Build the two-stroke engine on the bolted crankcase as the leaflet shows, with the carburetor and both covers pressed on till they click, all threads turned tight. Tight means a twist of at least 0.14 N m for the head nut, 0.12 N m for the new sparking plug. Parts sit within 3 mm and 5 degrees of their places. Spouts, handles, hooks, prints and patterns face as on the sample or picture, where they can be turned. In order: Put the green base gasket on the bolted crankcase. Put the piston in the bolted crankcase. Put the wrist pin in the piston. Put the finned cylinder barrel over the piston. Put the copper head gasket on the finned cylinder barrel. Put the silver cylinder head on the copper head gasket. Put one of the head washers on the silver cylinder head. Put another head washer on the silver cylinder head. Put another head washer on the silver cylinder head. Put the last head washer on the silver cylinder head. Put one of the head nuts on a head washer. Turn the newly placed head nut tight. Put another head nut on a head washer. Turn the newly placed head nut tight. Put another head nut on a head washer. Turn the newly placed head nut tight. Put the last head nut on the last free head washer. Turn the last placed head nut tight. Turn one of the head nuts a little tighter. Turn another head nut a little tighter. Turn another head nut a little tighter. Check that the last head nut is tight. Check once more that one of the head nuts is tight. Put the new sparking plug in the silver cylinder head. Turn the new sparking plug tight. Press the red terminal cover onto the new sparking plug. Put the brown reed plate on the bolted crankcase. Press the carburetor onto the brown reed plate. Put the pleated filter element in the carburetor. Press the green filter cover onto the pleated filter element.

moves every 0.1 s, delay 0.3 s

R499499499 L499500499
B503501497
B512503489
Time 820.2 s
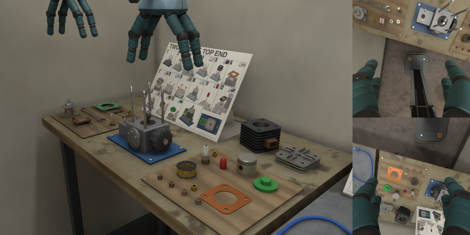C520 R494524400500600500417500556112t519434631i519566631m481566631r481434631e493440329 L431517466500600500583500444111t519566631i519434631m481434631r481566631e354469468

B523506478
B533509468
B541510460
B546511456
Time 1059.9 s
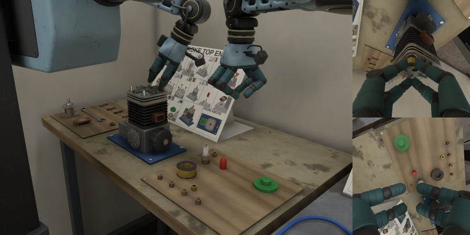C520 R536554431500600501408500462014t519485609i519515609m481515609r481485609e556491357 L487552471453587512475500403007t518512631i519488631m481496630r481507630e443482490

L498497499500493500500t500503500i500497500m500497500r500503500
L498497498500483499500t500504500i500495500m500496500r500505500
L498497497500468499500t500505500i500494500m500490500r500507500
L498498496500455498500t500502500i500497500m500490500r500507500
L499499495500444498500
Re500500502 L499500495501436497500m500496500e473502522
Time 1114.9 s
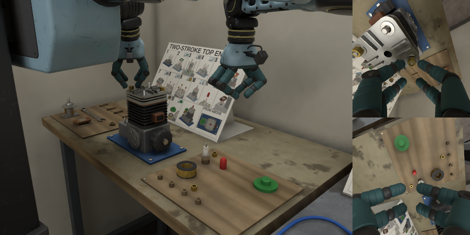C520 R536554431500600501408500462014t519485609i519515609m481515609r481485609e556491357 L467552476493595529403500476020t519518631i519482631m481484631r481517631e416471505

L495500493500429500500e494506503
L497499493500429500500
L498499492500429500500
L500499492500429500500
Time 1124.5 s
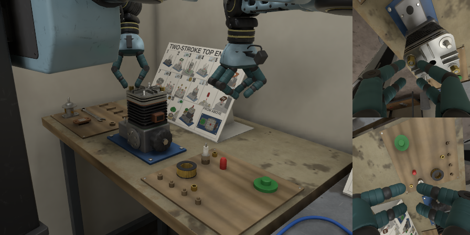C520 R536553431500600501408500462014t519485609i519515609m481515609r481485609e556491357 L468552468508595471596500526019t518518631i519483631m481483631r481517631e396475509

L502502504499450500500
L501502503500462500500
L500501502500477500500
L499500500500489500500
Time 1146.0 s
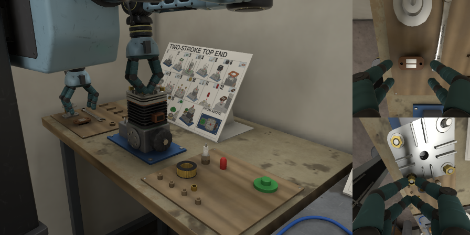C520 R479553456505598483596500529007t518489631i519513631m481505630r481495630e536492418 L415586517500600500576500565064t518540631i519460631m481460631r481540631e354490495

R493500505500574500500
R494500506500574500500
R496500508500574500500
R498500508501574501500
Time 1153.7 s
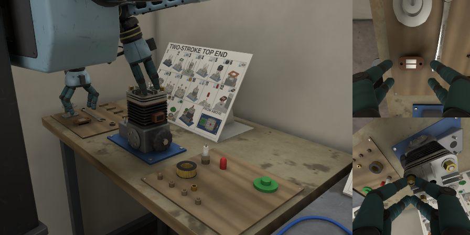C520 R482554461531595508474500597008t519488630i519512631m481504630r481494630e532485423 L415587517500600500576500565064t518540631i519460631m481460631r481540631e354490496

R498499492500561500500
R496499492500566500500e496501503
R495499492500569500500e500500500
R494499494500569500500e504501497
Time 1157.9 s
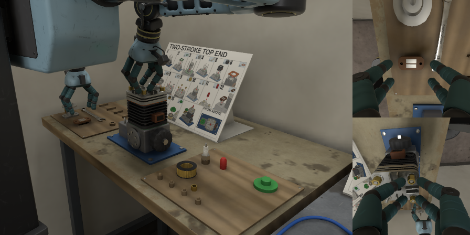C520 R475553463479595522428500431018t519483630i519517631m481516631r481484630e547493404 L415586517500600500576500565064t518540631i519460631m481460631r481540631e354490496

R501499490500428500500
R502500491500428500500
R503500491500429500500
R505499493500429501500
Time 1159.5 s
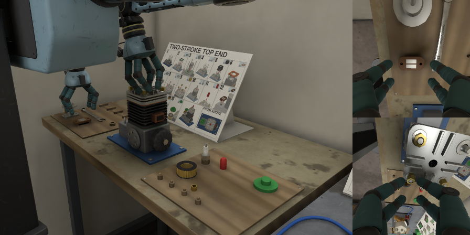C520 R481553458526595483554500584019t519482631i519517631m481517631r481482631e530488424 L415587517500600500576500565064t518540631i519460631m481460631r481540631e354490495

R500502502500462500500
R500501501500477500500
hold
hold
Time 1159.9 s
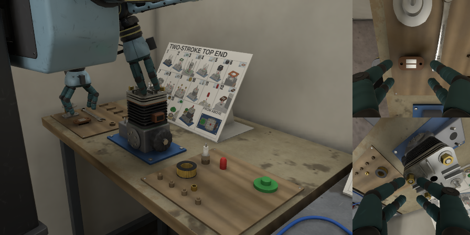C520 R482553461531595505484500599019t519482631i519517631m481517631r481482631e531484423 L415586517500600500576500565064t518540631i519460631m481460631r481540631e354490495

hold
hold
hold
hold
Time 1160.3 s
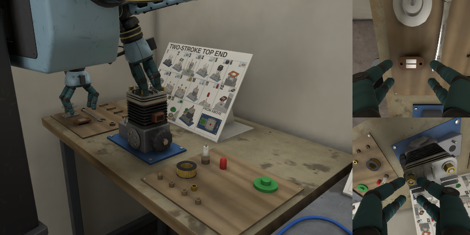C520 R482553461529595511465500593019t519482631i519517631m481517631r481482631e532483422 L415586517500600500576500565064t518540631i519460631m481460631r481540631e354490495

R501500498
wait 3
R500499498t500506500i500494500m500496501r500506500
hold
Rt500506500i500494500m500495500r500506500
Ri500499500m500494500r500506500
Rt500501499m500494499r500506499
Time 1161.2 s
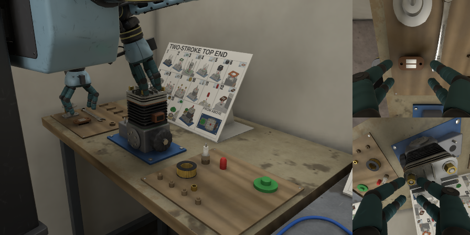C520 R482554461529595511465500594017t519484631i519516631m481517631r481483631e533483422 L415586517500600500576500565064t518540631i519460631m481460631r481540631e354490495

Rm500494500r500506500
Ri500499499m500495500r500505500
Ri500496499m500499500r500501500
Rt500507498i500489496m500493496r500507496
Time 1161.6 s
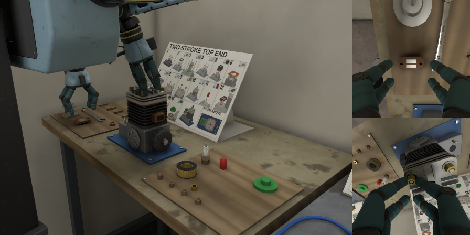C520 R482553461529595511465500594011t519487632i519514632m481510631r481491631e533483422 L415586517500600500576500565064t518540631i519460631m481460631r481540631e354490495

Rt500512495i500481492m500485491r500515491
Rt500515494i500477489m500481489r500519489
Ri500478489
R500499498500505500500t500514494
R501499497500514500500
R501499495500527500500
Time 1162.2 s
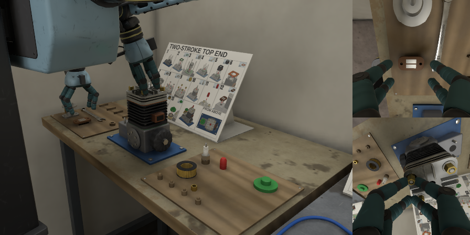C520 R482554461529595511465500594007t519489631i519512631m481506630r481495630e533483422 L415587517500600500576500565064t518540631i519460631m481460631r481540631e354490495

R500499493500540500500
R499500492500553500500
R498500491500562500500
R497499491500567500500
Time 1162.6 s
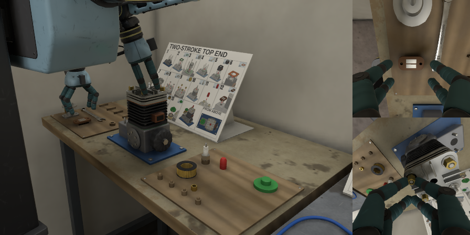C520 R482553460531595505484500599007t519489631i519512631m481506630r481495630e532484423 L415586517500600500576500565064t518540631i519460631m481460631r481540631e354490495

R496499492500570500500
R495499493500571500500
R494499495500571499500
R493499496500571499500
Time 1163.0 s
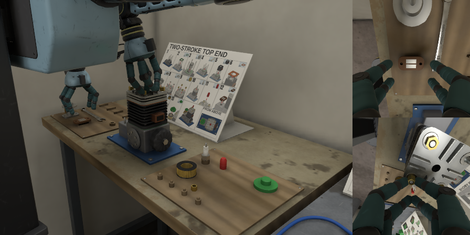C520 R482554457526595483554500584007t519489631i519512631m481506630r481495630e530488424 L415586517500600500576500565064t518540631i519460631m481460631r481540631e354490495

R493499498500571500500
R493499500500571500500
R493499501500571500500
R494499503500571500500e520504478
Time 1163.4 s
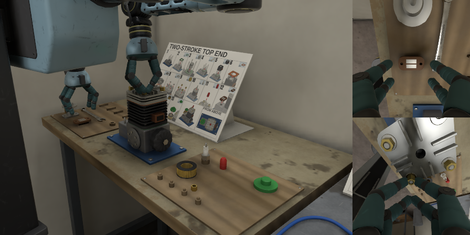C520 R479554456505595469599500516007t519489631i519512631m481506630r481495630e532492422 L415586517500600500576500565064t518540631i519460631m481460631r481540631e354490495

R495499504500571500500e521501476
R497499505500571500500
R498499506500572500500
R500499507500572500500
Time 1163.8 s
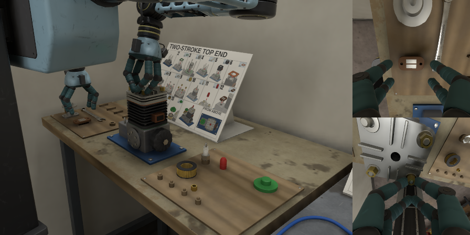C520 R475554457481595476578500437007t519489631i519512631m481506630r481495630e538495416 L415586517500600500576500565064t518540631i519460631m481460631r481540631e354490495

R502499506501571500500
R503499506501571500500
R505499506501571500500
R506499505501571500500
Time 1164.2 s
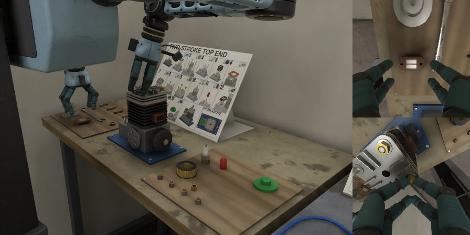C520 R474554460469595498504499400007t518489631i519512631m481506630r481495630e545495408 L415587517500600500576500565064t518540631i519460631m481460631r481540631e354490496

R507499503501571500500
R508498502501569500500
R508498500501564500500e491505513
R507498499501555500500e490503515
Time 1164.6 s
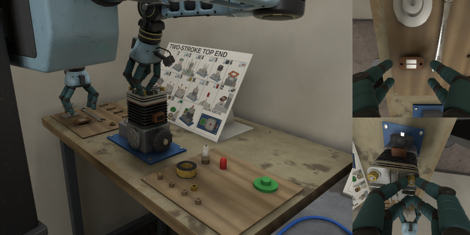C520 R475554463479595522428500430007t518489631i519512631m481506630r481495630e547495404 L415587517500600500576500565064t518540631i519460631m481460631r481540631e354490496

R506499498501544500500
R504499498501530500500
R503498498500516499500
hold
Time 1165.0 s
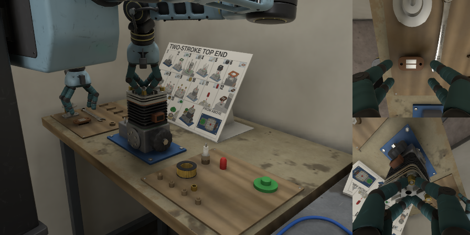C520 R478554464498595531400500496007t518489631i519512631m481506630r481495630e545497407 L415587517500600500576500565064t518540631i519460631m481460631r481540631e354490496

hold
hold
Rt500510495i500483492m500486493r500514492
R500497498501498500500t500503499i500494498m500495498r500505498
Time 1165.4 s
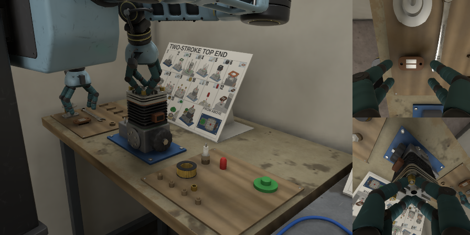C520 R479554464505595530401500517007t519489631i519513632m481506630r481495630e543498410 L415587517500600500576500565064t518540631i519460631m481460631r481540631e354490496

R499497498501490500500t500499500i500501500m500501500r500499500
R498496498500480500500t500497500i500503500m500503500r500497500
R496496498500465500500t500495500i500504500m500505500r500495500
R495497497500453500500t500493500i500505499m500508500r500490500
R494499496500442500500t500496500i500503499m500508500e510492486
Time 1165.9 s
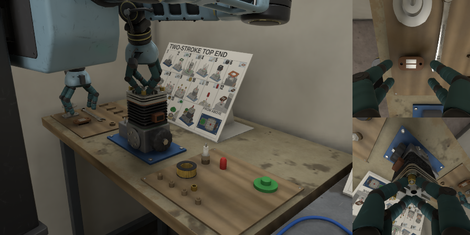C520 R479553464504595531401500514010t519488631i519514632m481507630r481494631e543497409 L415587517500600500576500565064t518540631i519460631m481460631r481540631e354490496

R494499496500435500500t500499500i500500499e508492489
R494499494501431500500e505493493
R495499493501429501500r500498500
R496499492501429501500
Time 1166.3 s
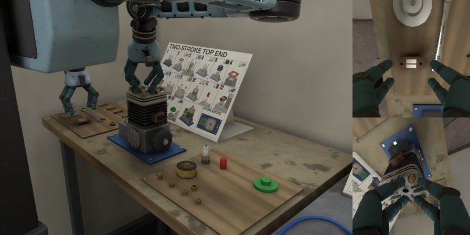C520 R477553463489595529406500465021t519482631i519519631m481514630r481486631e546495405 L415586517500600500576500565064t518540631i519460631m481460631r481540631e354490495

R497499492501428501500
R499499491500428501500
R501500490500428500500
R502499490500429500500
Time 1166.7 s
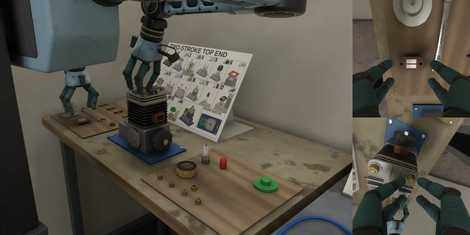C520 R475552461472595511462500407019t519483631i519518631m481517630r481483631e547494404 L415587517500600500576500565064t518540631i519460631m481460631r481540631e354490496

R503499491501429500500
R505499493501429501500
R507499494500428501500
R508499495500428500500
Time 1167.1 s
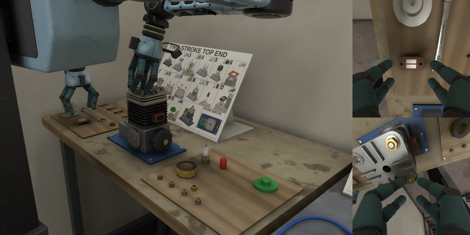C520 R475553458473595486544499410019t519483631i519518631m481517630r481483631e543494411 L415587517500600500576500565064t518540631i519460631m481460631r481540631e354490496

R508499496500429500500
R508500499501429500500
R507500500500429500500
R507499502500429500500
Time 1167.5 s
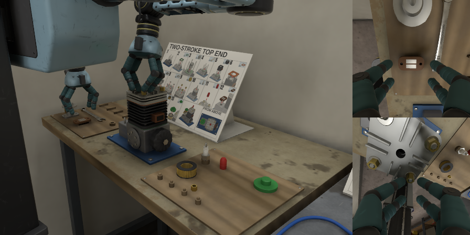C520 R477552456492595470597500474019t519483631i519518631m481517630r481482631e536493418 L415587517500600500576500565064t518540631i519460631m481460631r481540631e354490496

R506499503500429499500
R505499505501429500500
R504500505501430500500
R503501505500434500500
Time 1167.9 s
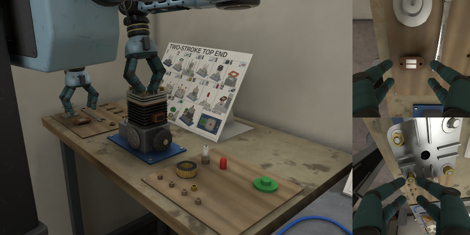C520 R480552456517595474584500555019t519483631i519518631m481517630r481482631e531490423 L415587517500600500576500565064t518540631i519460631m481460631r481540631e354490496

R502502505500440499500
R500502504500450500500
R499501503500462500500
R499501501500477500500
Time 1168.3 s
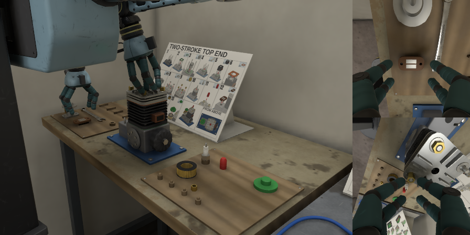C520 R482553459530595495516500599019t519483631i519518631m481517630r481482631e531486424 L415587517500600500576500565064t518540631i519460631m481460631r481540631e354490496

hold
hold
hold
hold
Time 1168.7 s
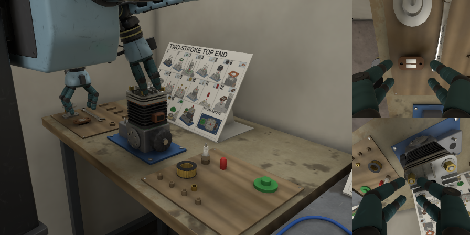C520 R482553461529595510467500594019t519483631i519518631m481517630r481482631e532483422 L415586517500600500576500565064t518540631i519460631m481460631r481540631e354490496

Rt500505500i500496500m500497500r500504500
R501499498
Rt500505500i500496500m500497500r500504500
Rt500505500i500496500m500497500r500504500
Rt499500500i500501500m500497501r500504500
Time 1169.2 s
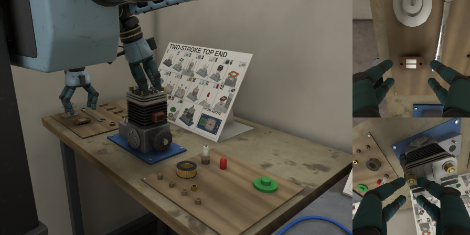C520 R482553461529595511465500594017t519484631i519517631m481517630r481483631e533483422 L415587517500600500576500565064t518540631i519460631m481460631r481540631e354490496

Rt500499500i500501500m500497501r500504501
Rm500496501r500504501
Rm500495500r500505500
Rm500494500r500506500
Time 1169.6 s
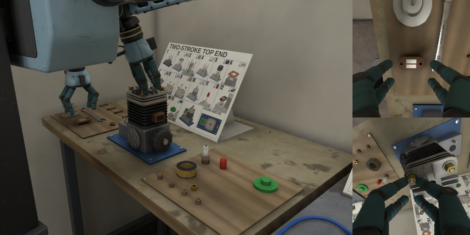C520 R482553461529595511465500594011t519488632i519515631m481513631r481488631e533483422 L415586517500600500576500565064t518540631i519460631m481460631r481540631e354490496

Rt500501500i500499500m500496500r500503500
Rt500507498i500491497m500492496r500508496
Rt500505500i500495500m500496499r500502499
Rt500502499i500497499m500495498r500505498
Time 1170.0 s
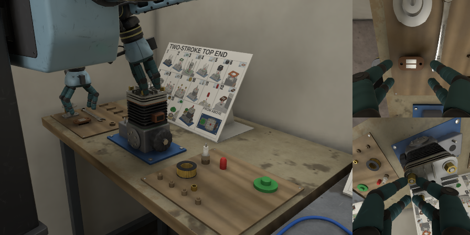C520 R482553461529595511465500594013t519487631i519516631m481508631r481493631e533483422 L415587517500600500576500565064t518540631i519460631m481460631r481540631e354490496

Rt500507497i500489496m500488495r500512495
Rt500512494i500481491m500481490r500520490
Rt500513494i500479490m500478488r500522488
R500500498500505500500t500513494i500479490
R500499497500514500500
R500499496500527500500
R500499494500541500500
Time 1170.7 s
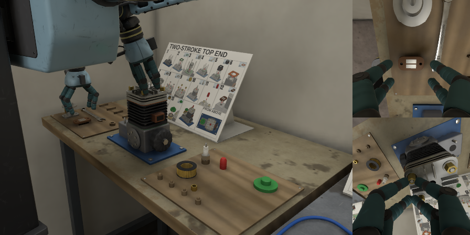C520 R482553461529595511465500594008t519489631i519513631m481506631r481495631e533483422 L415587517500600500576500565064t518540631i519460631m481460631r481540631e354490496

R499500493500553500500
R498500492500562500500
R497500492500568500500
R495500492500571500500
